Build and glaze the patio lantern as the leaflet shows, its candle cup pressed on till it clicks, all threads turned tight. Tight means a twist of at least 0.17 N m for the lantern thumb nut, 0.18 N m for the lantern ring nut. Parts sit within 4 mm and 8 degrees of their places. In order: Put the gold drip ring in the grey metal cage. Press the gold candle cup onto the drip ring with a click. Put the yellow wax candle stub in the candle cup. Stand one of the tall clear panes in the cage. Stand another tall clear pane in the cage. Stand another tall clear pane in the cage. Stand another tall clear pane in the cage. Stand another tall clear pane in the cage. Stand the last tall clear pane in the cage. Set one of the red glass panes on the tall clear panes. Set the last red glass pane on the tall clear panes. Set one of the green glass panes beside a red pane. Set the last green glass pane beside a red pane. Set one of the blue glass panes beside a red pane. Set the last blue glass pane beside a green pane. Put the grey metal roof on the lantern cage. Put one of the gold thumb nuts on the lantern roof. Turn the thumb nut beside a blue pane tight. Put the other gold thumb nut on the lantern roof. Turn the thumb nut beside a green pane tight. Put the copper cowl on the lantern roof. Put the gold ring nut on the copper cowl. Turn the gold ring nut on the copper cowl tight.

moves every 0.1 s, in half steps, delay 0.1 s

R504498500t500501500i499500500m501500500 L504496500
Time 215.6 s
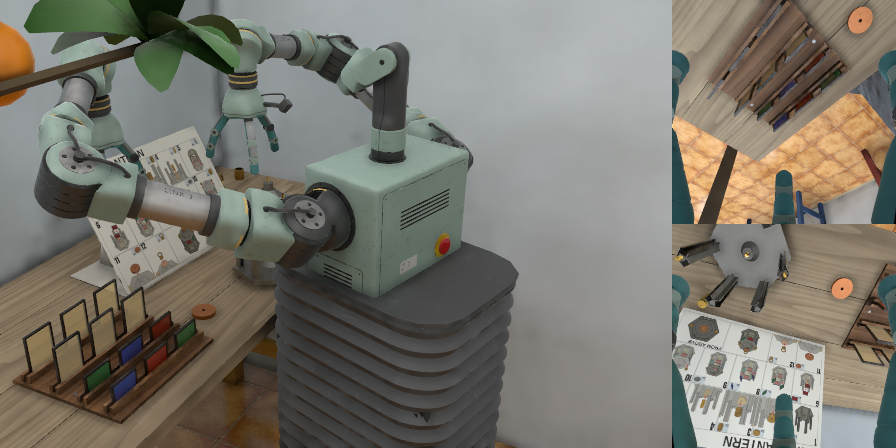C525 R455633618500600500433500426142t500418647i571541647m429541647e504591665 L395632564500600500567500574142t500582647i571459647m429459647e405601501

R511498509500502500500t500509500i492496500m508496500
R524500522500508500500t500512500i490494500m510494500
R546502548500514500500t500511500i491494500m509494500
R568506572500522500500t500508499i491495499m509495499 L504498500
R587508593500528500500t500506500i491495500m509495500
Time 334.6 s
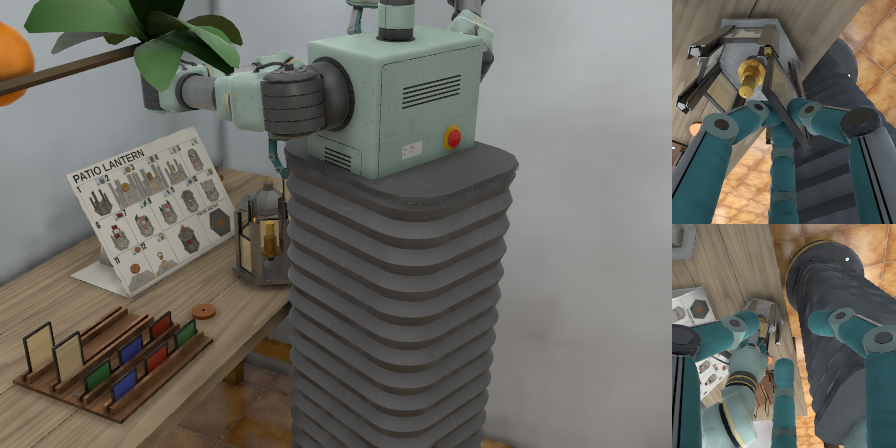C525 R519585670500600500540500408043t500470647i526515647m474515646e579551695 L476654644502600500578498562001t500512646i504495645m494495644e419592601

hold
L500498496
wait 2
L500516496
L500538496
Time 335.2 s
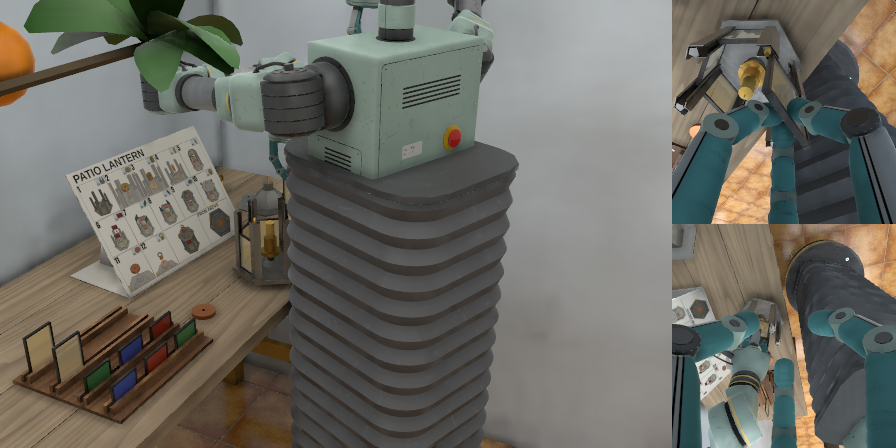C525 R519585670500600500540500408043t500470647i526515647m474515646e579551695 L476655644502600501578498562001t500512646i504495645m494495644e419593601

L500570496i478516481e508558495
L500592498
L500606496
L500610498
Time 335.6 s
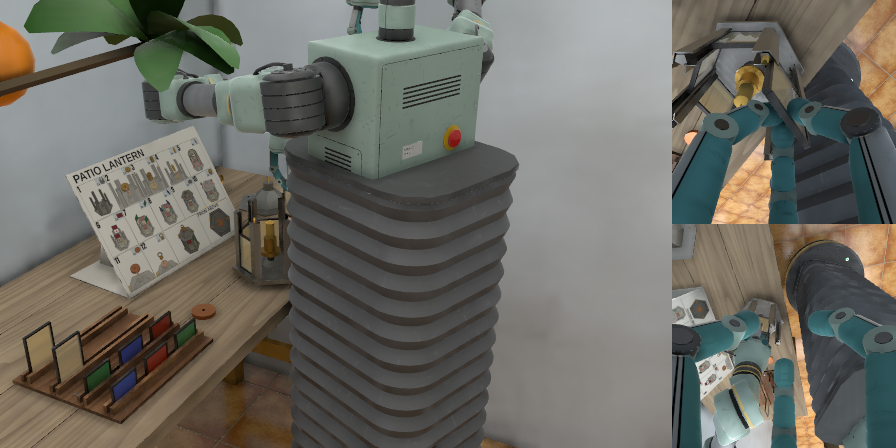C525 R519585670500600500540500408043t500470647i526515647m474515646e579551695 L476663644502600501578498562001t500512646i504496645m494495644e420599600

L500606496
L500594496
L500572496
L500550496t500485491i483513486m516510488
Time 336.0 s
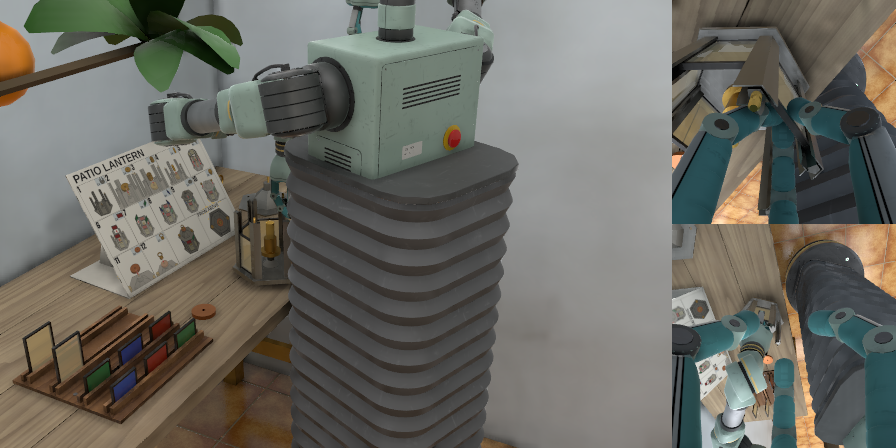C525 R519585670500600500540500408043t500470647i526515647m474515646e579551695 L476680644502600501578498562001t500512646i504496645m494495644e422610598

L500528498t500495497i494505496m506504496
Lt500501500i501500500m499500500
Lt500502500i502499500m498499500
Lt500503500i503498500m497498500
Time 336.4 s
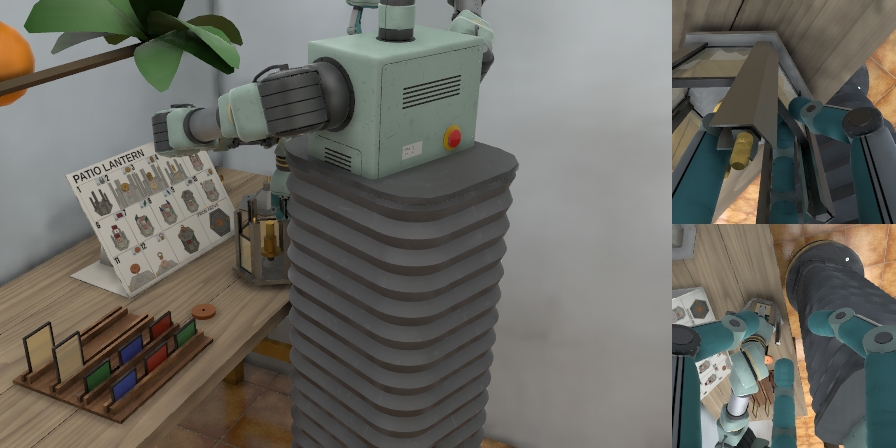C525 R519585670500600500540500408043t500470647i526515647m474515646e579551695 L476687644502600501578498562003t500513646i505495646m493495645e424614597

Lt500503500i503498500
Li503498500m498499500
Lt500501500i503499500
Li506498500m497499501
